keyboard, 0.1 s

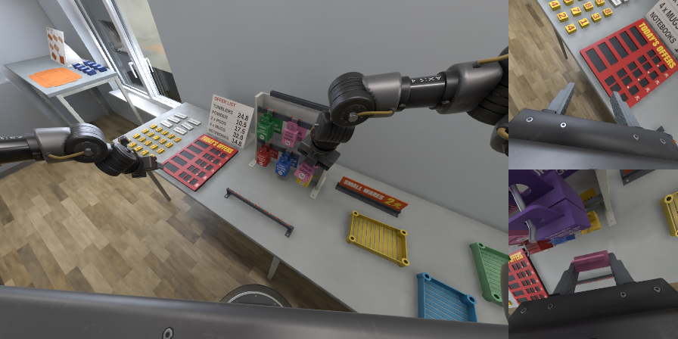R 192 447 400, 0 97 25, 74 17 -65, 53. L -421 519 458, -11 82 57, 98 0 20, 66. Base. Camera 691, 0 76 65, 100 0 0

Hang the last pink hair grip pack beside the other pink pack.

R> a18 r7 w15 i2 q1 l4 x2
